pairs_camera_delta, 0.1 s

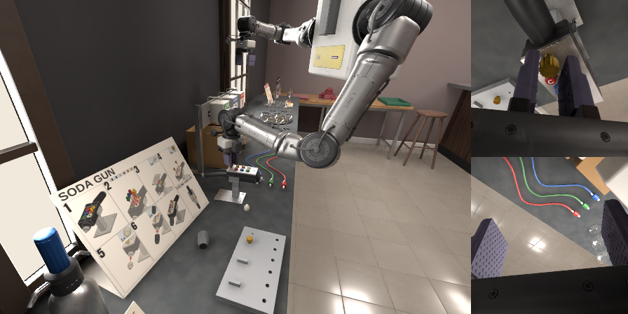R 48 -491 1139, -5 92 39, -57 -35 75, 94. L -16 17 856, -1 91 42, 83 -23 51, 22. Base. Camera 549, 1 -91 -42

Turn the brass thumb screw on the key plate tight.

R: position x=+0 y=+0 z=+0 | L: position x=-1 y=+0 z=+1 rotation rx=+0.0 ry=-0.2 rz=+0.5 grip=-11 | base forward=+0 left=+0 turn_left=+0.0
